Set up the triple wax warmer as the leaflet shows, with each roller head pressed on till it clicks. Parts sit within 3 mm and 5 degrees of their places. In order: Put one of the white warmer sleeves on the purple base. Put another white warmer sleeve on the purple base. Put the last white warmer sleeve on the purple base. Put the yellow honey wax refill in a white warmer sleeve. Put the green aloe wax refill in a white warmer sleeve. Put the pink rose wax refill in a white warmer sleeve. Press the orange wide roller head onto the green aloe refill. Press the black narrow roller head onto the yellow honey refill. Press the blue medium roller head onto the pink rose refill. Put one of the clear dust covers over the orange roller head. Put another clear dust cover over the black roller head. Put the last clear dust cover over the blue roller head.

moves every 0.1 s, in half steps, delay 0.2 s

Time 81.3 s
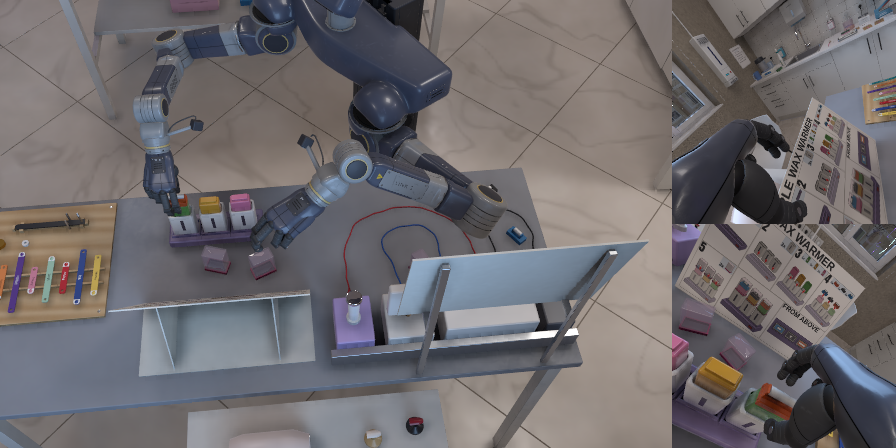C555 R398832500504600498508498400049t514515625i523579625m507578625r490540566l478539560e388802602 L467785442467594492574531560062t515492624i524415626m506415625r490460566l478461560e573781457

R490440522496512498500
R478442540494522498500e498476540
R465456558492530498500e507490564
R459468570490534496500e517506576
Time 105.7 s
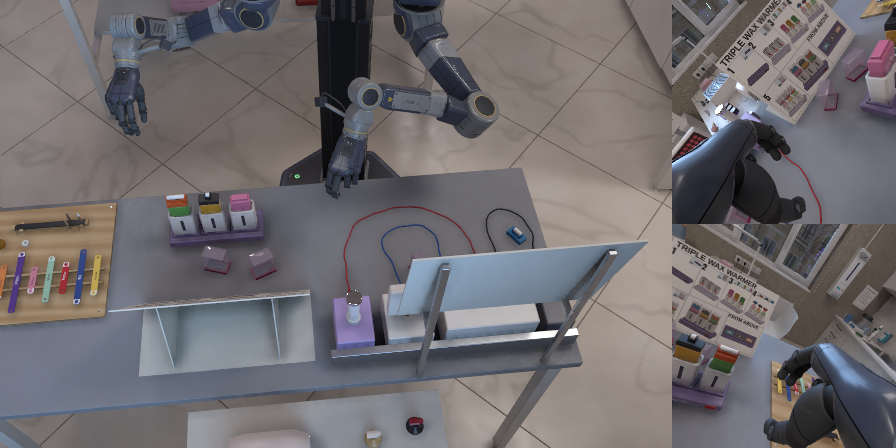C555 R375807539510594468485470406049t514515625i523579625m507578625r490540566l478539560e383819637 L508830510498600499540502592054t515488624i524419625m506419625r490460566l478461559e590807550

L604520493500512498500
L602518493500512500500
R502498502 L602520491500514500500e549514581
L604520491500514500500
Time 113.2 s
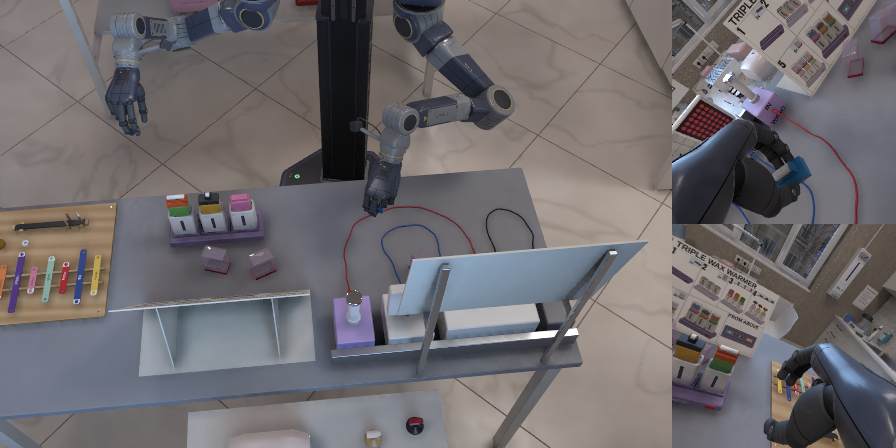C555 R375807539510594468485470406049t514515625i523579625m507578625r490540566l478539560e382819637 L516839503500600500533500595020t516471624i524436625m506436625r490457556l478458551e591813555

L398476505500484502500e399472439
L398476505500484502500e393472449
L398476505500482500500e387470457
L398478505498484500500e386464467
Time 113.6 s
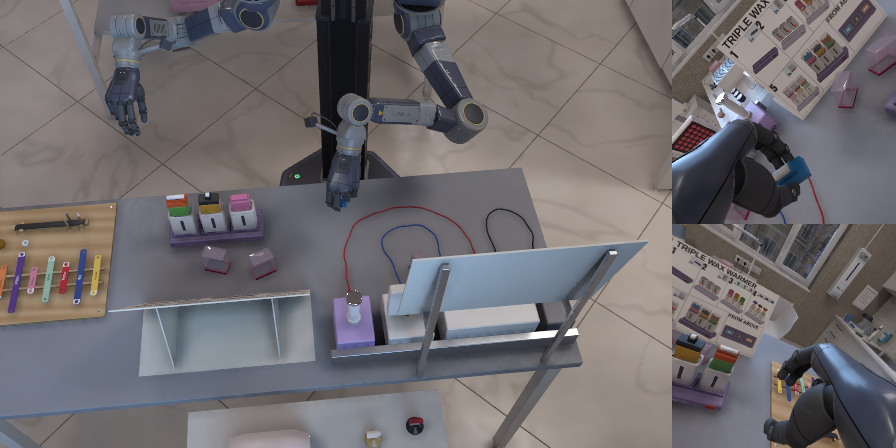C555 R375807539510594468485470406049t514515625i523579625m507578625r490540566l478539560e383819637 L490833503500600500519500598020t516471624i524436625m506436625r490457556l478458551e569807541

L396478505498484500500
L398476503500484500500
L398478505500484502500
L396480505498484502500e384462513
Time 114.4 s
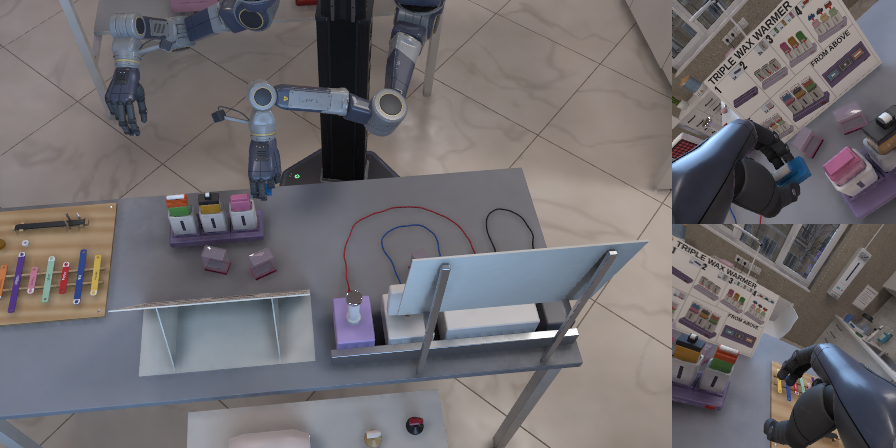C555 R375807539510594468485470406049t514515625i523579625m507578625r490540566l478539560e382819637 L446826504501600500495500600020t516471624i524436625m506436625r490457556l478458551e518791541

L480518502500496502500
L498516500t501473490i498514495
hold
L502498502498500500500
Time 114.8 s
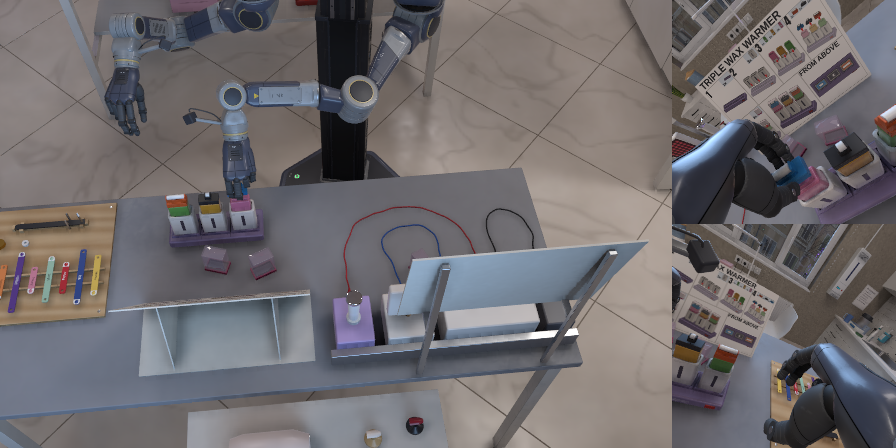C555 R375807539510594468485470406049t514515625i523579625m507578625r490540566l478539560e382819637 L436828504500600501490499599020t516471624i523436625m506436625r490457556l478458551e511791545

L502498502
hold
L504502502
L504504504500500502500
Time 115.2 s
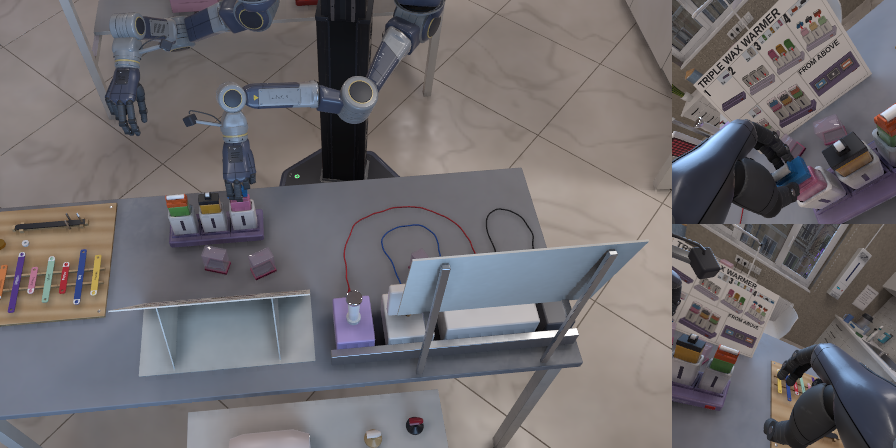C555 R375807539510594468485470406049t514515625i523579625m507578625r490540566l478539560e382819637 L436829504500600500490500599020t515471624i523436625m506436625r490457556l478458551e511791545

L506506504
L504506504498502502500
L504506504498502502500
L504508504
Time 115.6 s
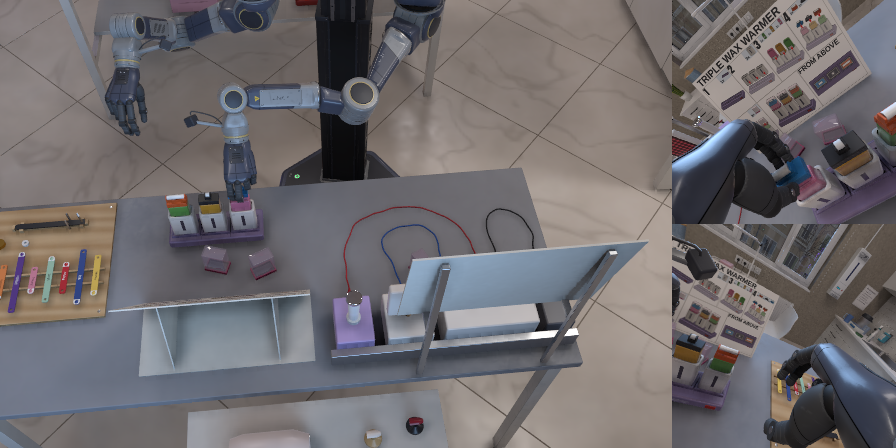C555 R375807539510594468485470406049t514515625i523579625m507578625r490540566l478539560e382819637 L436830505499600499490501600020t515471624i523436625m506436625r490457556l478458551e512792544

L504508502
L504508502
L504508502
L504508502
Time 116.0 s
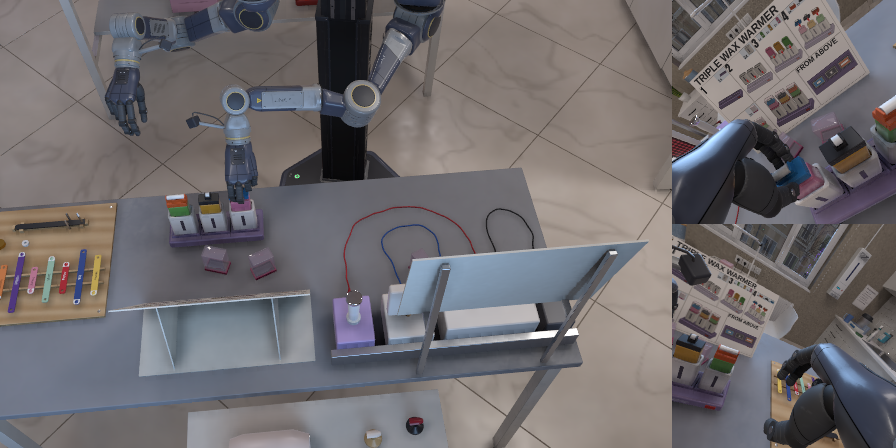C555 R375807539510594468485470406049t514515625i523579625m507578625r490540566l478539560e382819637 L437832505499600499491501600020t515471624i523436625m506436625r490457556l478458551e513794544

L502510502
L502512502
L502516502
L502518502
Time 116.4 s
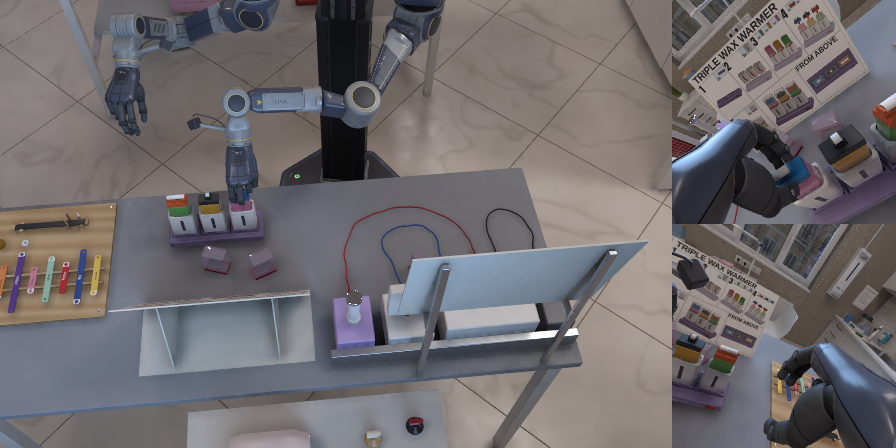C555 R375807539510594468485470406049t514515625i523579625m507578625r490540566l478539560e382819637 L437833505498600499491501600020t515471624i523436625m506436625r490457556l478458551e513795544

L504518502
L504518502
hold
L504514502502500500500
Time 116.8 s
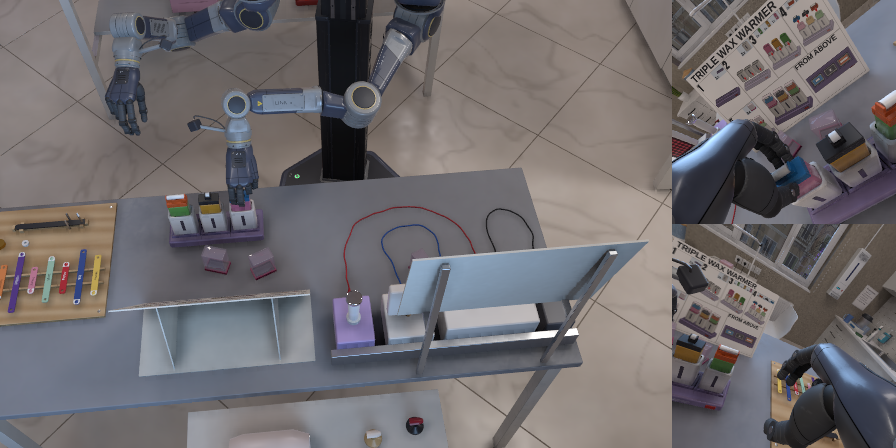C555 R375807539510594468485470406049t514515625i523579625m507578625r490540566l478539560e382819637 L437834505498600498491501600020t515471624i523436625m506437625r490457556l478458551e513795544

L502508502
L502502502
L502502502
hold
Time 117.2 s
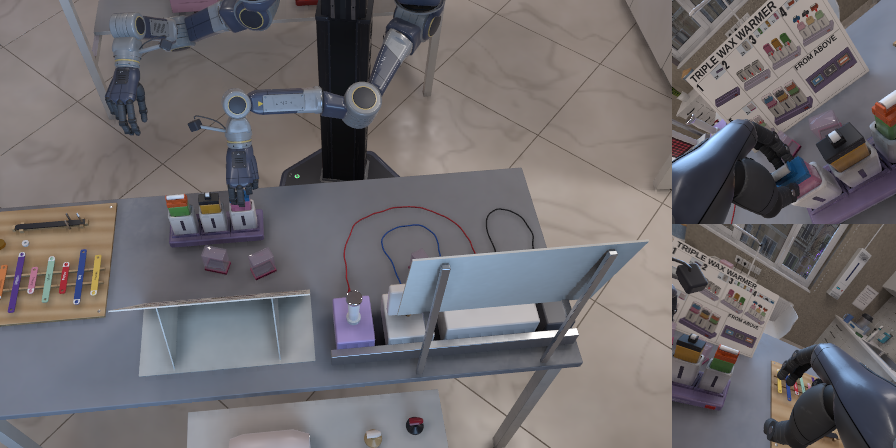C555 R375807539510594468485470406049t514515625i523579625m507578625r490540566l478539560e382819637 L437834505498600499491501600020t515471624i523436625m506437625r490457556l478458551e513795544

hold
L502498502
hold
Lt503473490
hold
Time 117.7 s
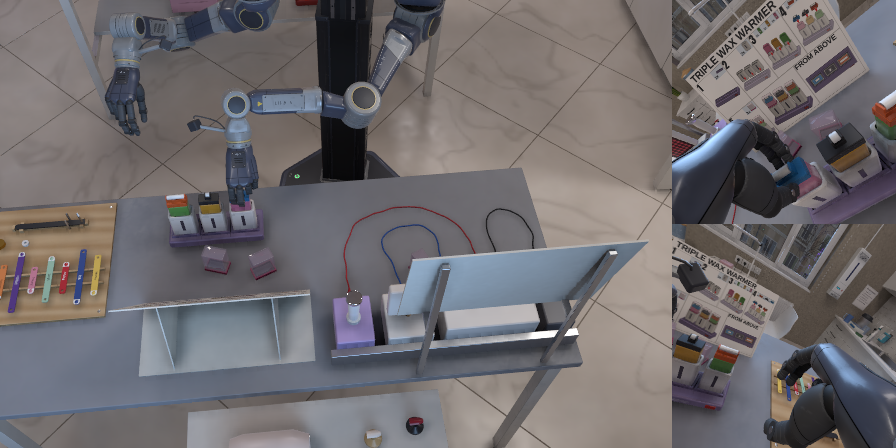C555 R375807539510594468485470406049t514515625i523579625m507578625r490540566l478539560e382819637 L437834505498600499491501600020t515472624i523436625m506437625r490457556l478458551e513795544

Rt501493500i500507500m500507500 Lt502483495i499508498m500509497
L504502502t500497500i500501500m500502500
Lt500501500i500499500m500499500
Rt500498500 Lt500502500i500498500m500498500
Lt500503500i500496500m500496500
Lt500506500i500493500m500493500r500501501l500501501
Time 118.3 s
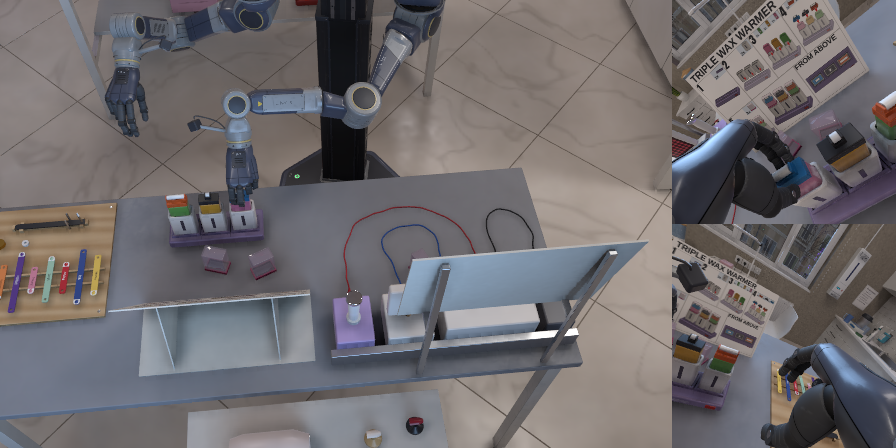C555 R375807539510594468485470406062t515508625i524585625m507585625r490540566l478539560e382819637 L437834505498600499491501600024t515474625i523435625m506435625r490457556l478458551e513795544

Lt500511500i500488501m500488500r500500503
Lt500509500i500491501r500501505l500501504
Lt500505500i500495500r500503505l501502505
Lr500502505l501501505
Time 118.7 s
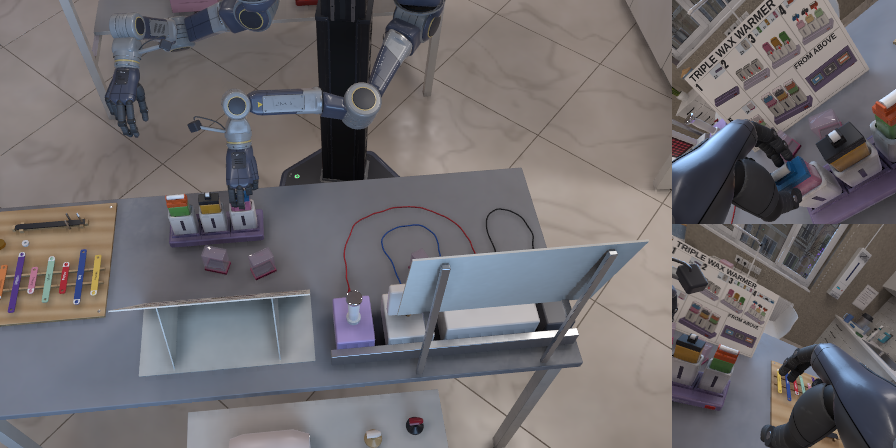C555 R375807539510594468485470406063t515508625i524586625m507585625r490540566l478539560e382819637 L437835505498600499491500600042t515482625i523424626m506425626r490457558l478459552e513795544

Lr500501504
Lr500500502l500500503
Lr500500502
Lr500500502l501500502
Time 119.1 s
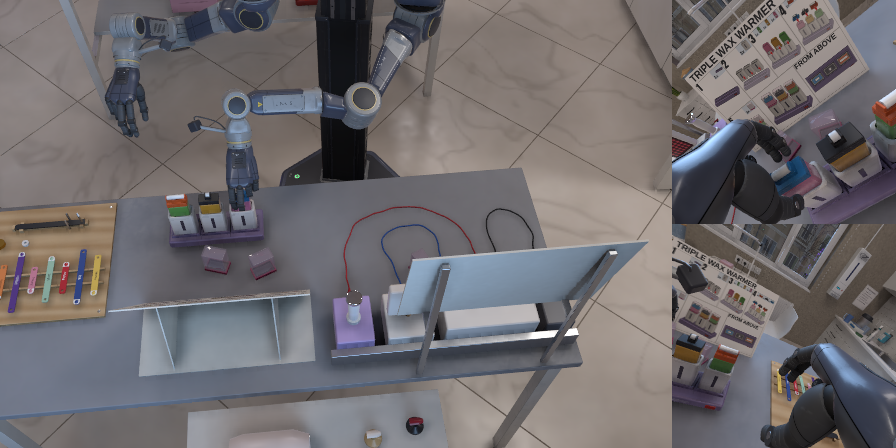C555 R375807539510594468485470406063t515508625i524586625m507585625r490540566l478539560e382819637 L437835505498600499491501600048t515485625i523422625m506422626r490460565l478461559e513795544

L502494502l501500501
L502488502
L502482502
L504474502
R506498498 L508462504
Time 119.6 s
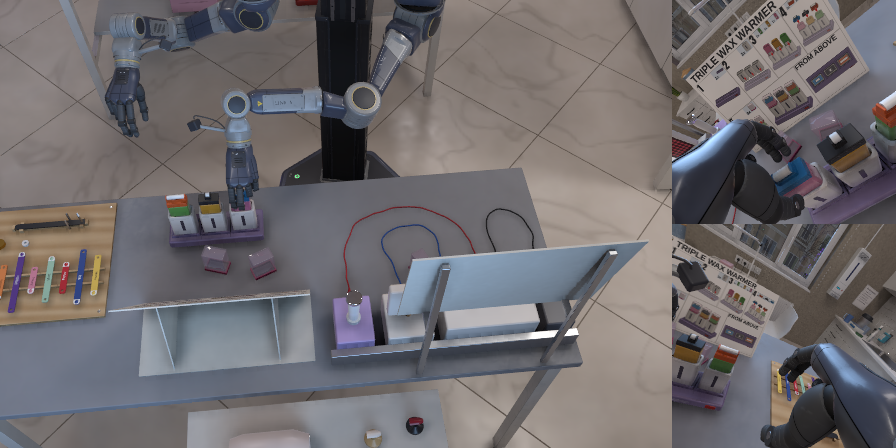C555 R375807539510594468485470406063t515508625i524586625m507585625r490540566l478539560e382819637 L437832505498600499491501600048t515485625i523422625m506422626r490460566l479461560e513794544

R514500486502500500500 L518446502498502500500
R526502468506500502500 L538440502496502502500
R541506448508502502500 L570452501494502502500
R553508431512502502500 L594466499494504502500e586506465
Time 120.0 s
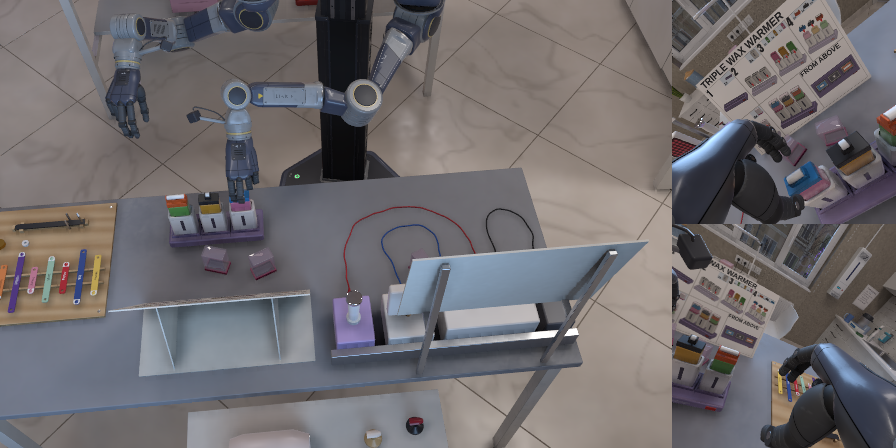C555 R376808537510595469485471406063t515508625i523586625m507585625r490540566l478539560e381817634 L439823505498600498492502600048t515485625i523422625m506422626r490460566l479461560e516791542

R561508419514502504500 L604476499494504502500e596508469
R565510413514502504500 L606482501494504502500e598512477
R565512413514502502500 L604488503494504502500
R563512415514504502500e499454396 L604490503494504502500
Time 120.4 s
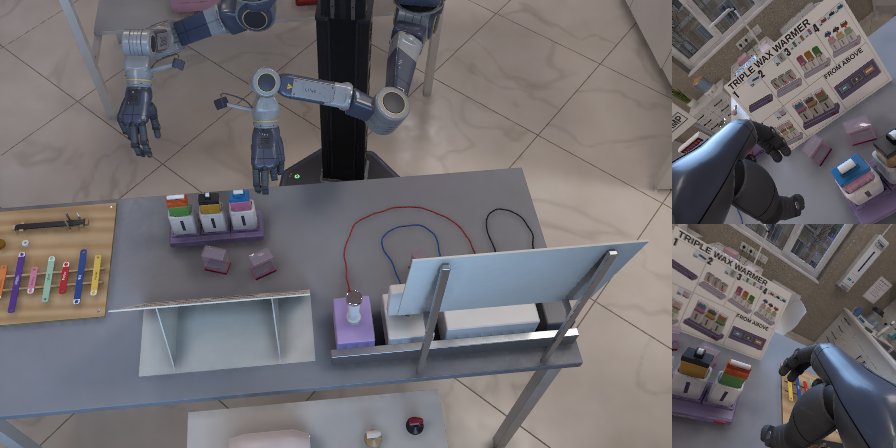C555 R390810518508598480484481403063t515508625i523586625m507585625r490540566l478539560e376810617 L462816504495600492494508600048t515485625i523422625m506422626r490460566l479461560e537793535

R563512415514504502500e509454396 L604490501494504502500
R565518415514502502500e521462396 L606492501494504502500
R563528415514502504500e531470398 L606492501494504502500
R559538419514502504500e541480404 L604490501494504500500
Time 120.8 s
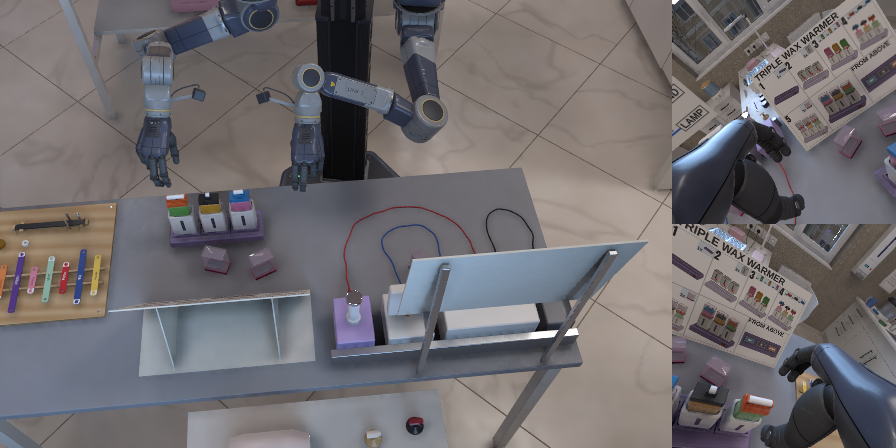C555 R402813502507599490482492402063t515508625i523586625m507585625r490540566l478539560e377800594 L482814504493599488497512599048t515485625i523422625m506422626r490460566l479461560e560798536

R555550425514502502500e547488413 L604490501494504500500
R549564433514502502500 L604490501494504502500
R541578446514504502500 L604492501494504504500
R532586458514504502500 L604492501494504502500e589528565
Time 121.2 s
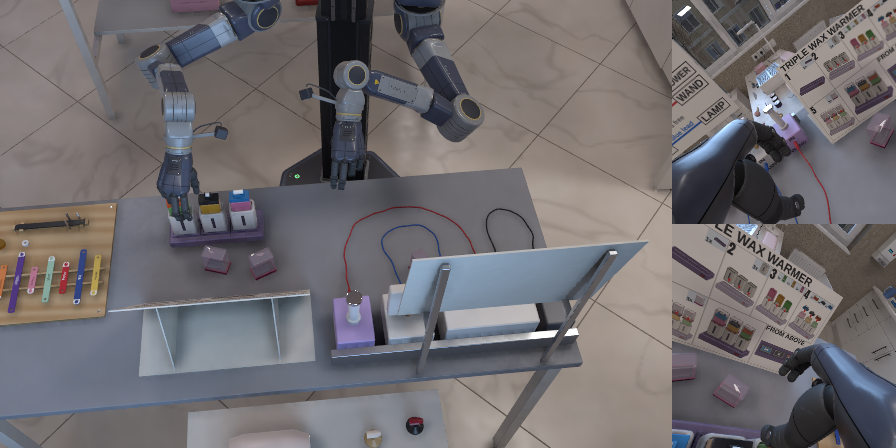C555 R416825482504600504481505402063t515508625i523586625m507585625r490540566l478539560e387797575 L508812503491598482500518598048t515485625i523422625m506422626r490460566l479461560e582803544

R520588474514502502500 L604490501494504502500e583526573
R508578488510500502500 L602490501494504502500e573528579
R502556498504500500500 L602490501492504502500e561534585
R500532502502502500500 L602490503492504504500e549536589
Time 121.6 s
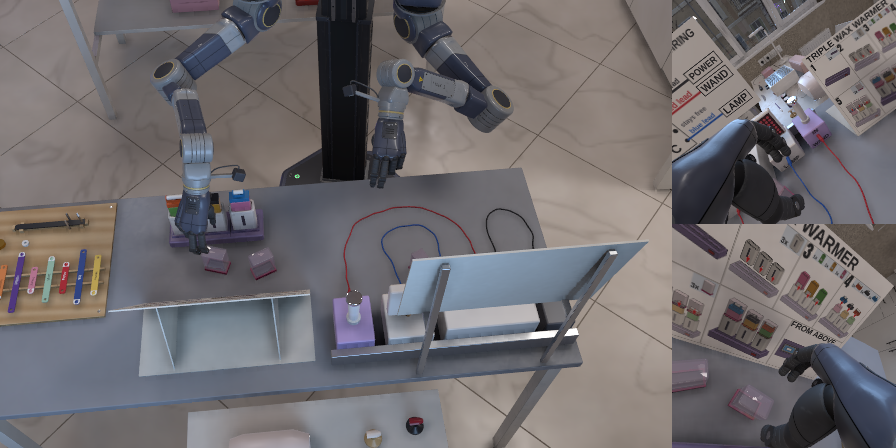C555 R421842476503599514479514403063t515508625i523586625m507585625r490540566l478539560e396801567 L528810503488597478503522597048t515485625i523422625m506422626r490460566l479461560e600810561

R500514504 L602490503494504504500e539532588
L598492501494502502500e529528580
L588494499494502502500e519524566
L572494499496502502500e513518550
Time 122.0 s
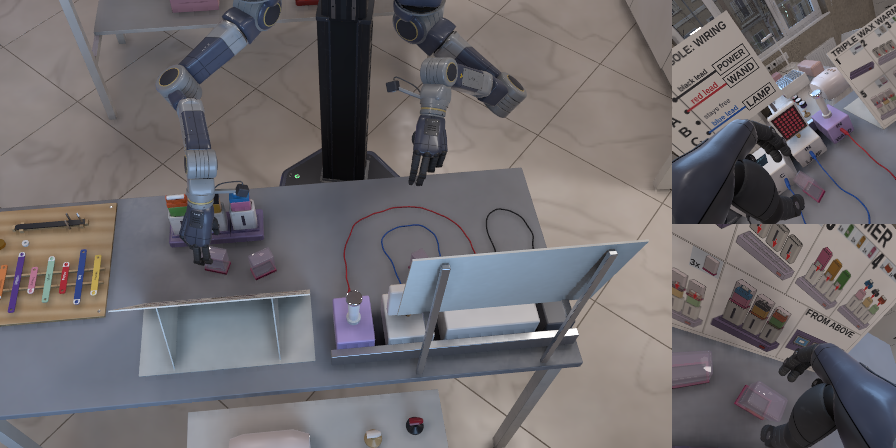C555 R421848476503599516478516404063t515508625i523586625m507585625r490540566l478539560e397803567 L550808503485595473505527596048t515485625i523422625m506422626r490460566l479461560e609817580

L552494501498502502500
L530496502
L512498502
hold
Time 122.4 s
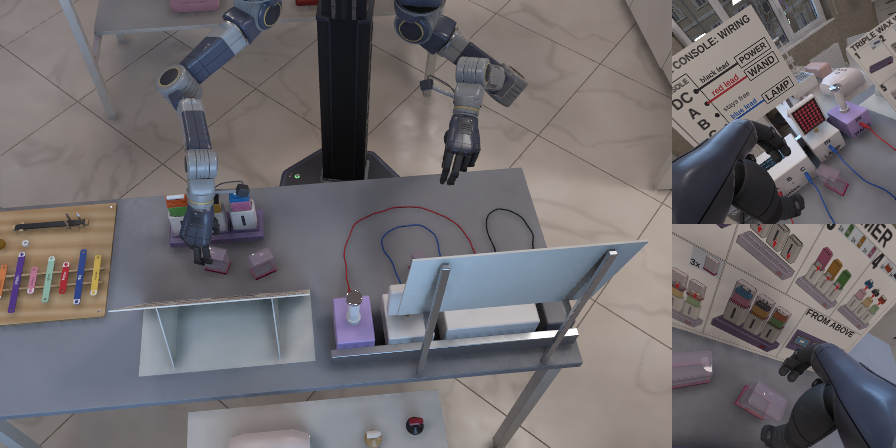C555 R421848476503599516478516404063t515508625i523586625m507585625r490540566l478539560e397803567 L565807503483594471506530595048t515485625i523422625m506422626r490460566l479461560e611820588

hold
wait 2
R498500502
hold
hold
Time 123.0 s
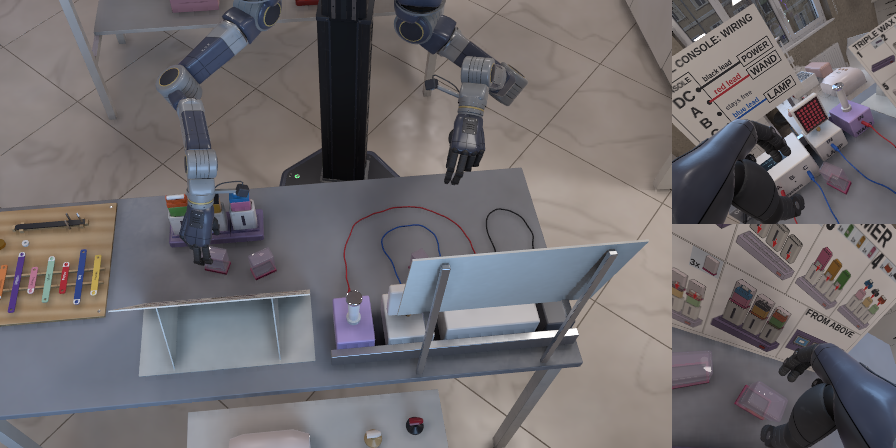C555 R421848476503599516478516404063t515508625i523586625m507585625r490540566l478539560e397803567 L565807503483594471506530595048t515485625i523422625m506422626r490460566l479461560e611820588

hold
R498506502t500504500i500494500m500495500
R498516502
R500528502t500504500i500495500m500495500
R500538502498498500500t500504500i500495500m500495500
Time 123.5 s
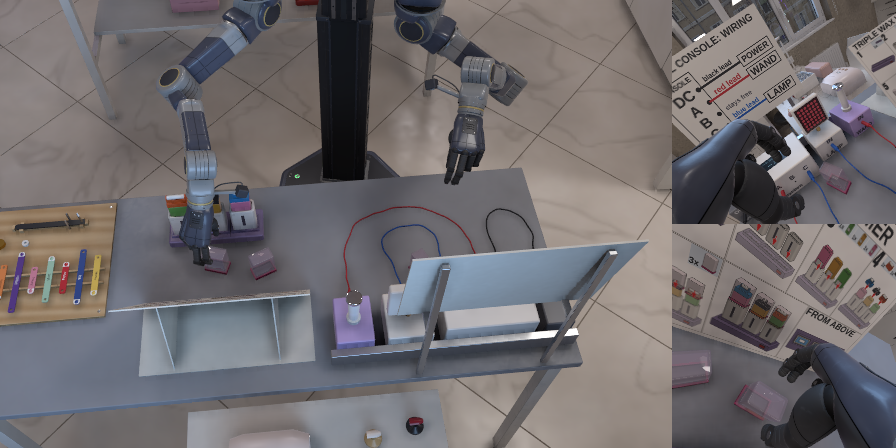C555 R420850476503599515478516404056t515510625i523581625m507582625r490540566l478539560e397804567 L565807503483594471506530595048t515485625i523422625m506422626r490460566l479461560e611820588

R500542502t500504500i500495500m500495500
R498538504500500500500t500504500i500495500m500495500
R500528504t500504500i500496500m500495500e504506500
R500520502t500504500i500496500m500495500
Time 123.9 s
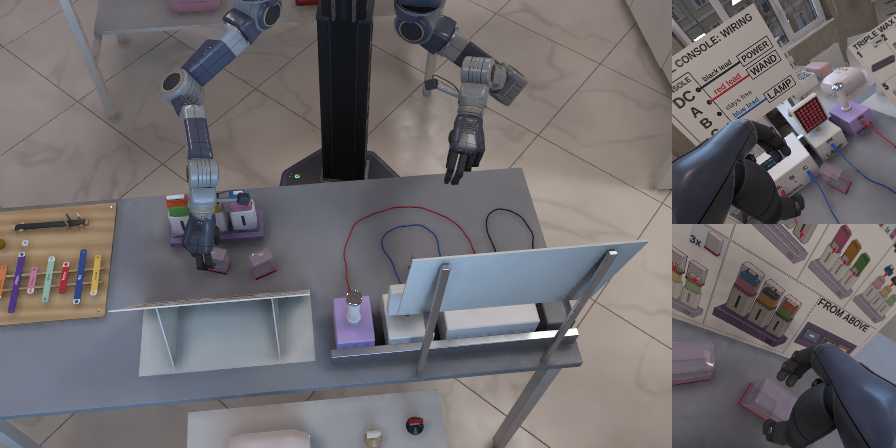C555 R420860476503599515479516403044t515515625i523575625m507575625r490540566l478539560e398808568 L565807503483594471506530595048t515485625i523422625m506422626r490460566l479461560e611820588

Rt500505500i500496500m500495500
R500502502t500505500i500496500m500495500
Rt500505500i500496500m500495500
Rt500501500i500496500m499500500
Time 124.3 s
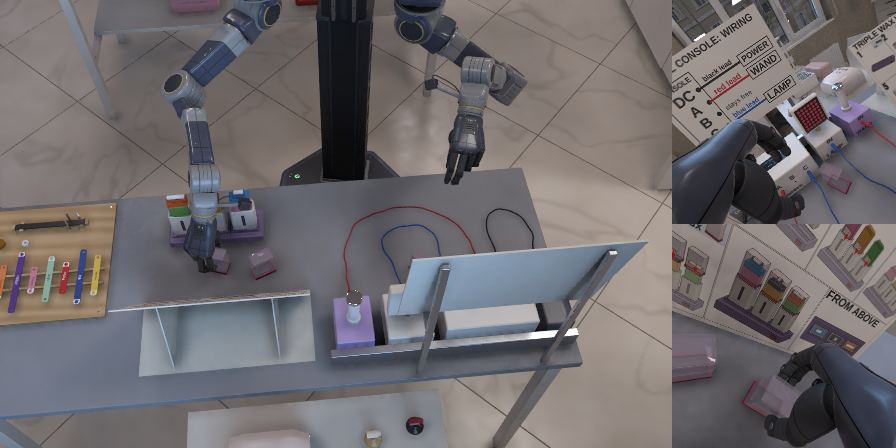C555 R420862476503599515479516403035t515520625i523570625m507569625r490540566l478539560e398809568 L565807503483594471506530595048t515485625i523422625m506422626r490460566l479461560e611820588

Rt500502499i500501500m500499500
Rt500508499i500499500m500497499r500500499l501500499
Rt500514497i500496499m500494498r500500497l501500497
Rt501516497i499493499m500492498
Rt501514497i499493498m500492497r500500497l501500497
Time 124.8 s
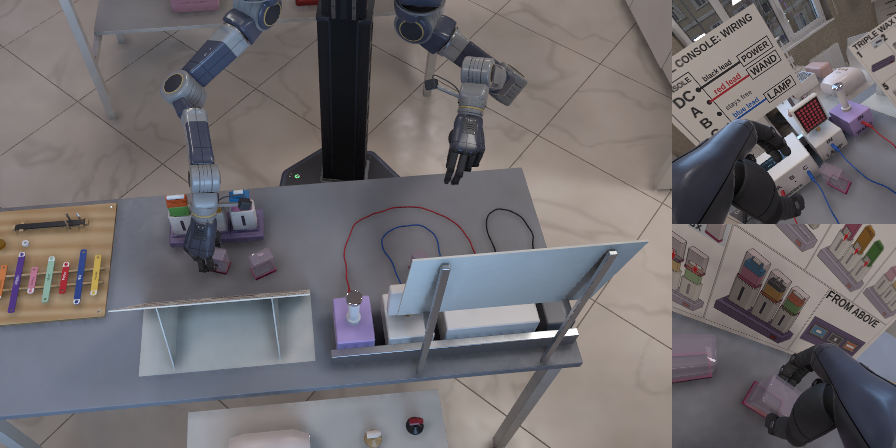C555 R420862476503599515479515403032t515522624i524569625m506569625r490540565l479539559e398809568 L565807503483594471506530595048t515485625i523422625m506422626r490460566l479461560e611820588

Rt501514497i499492498m500491497r500500497
Rr500500497l500500498
Rr500500497l500500498
R500496504
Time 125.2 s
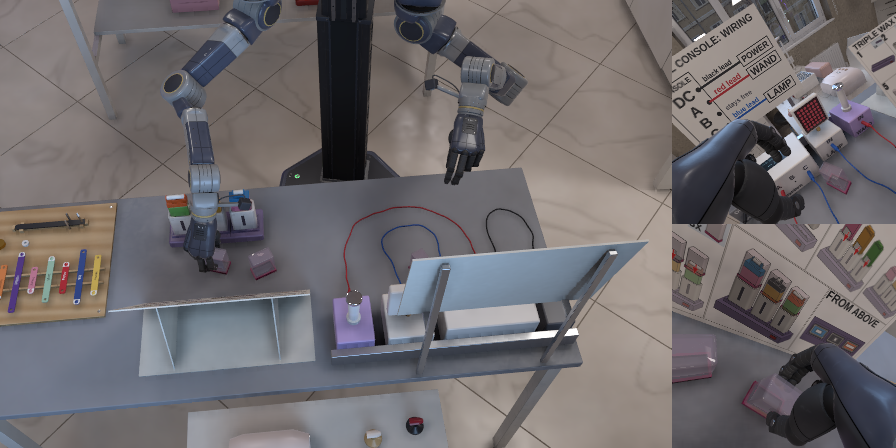C555 R420862476503599515479515403031t515523624i524568625m507568625r490540561l479539555e398809568 L565807503483594471506530595048t515485625i523422625m506422626r490460566l479461560e611820588

R500484504t501515497r500501497l500501498
R500466502
R500442502500494500500
R498422504500490500500r499501499l500501499
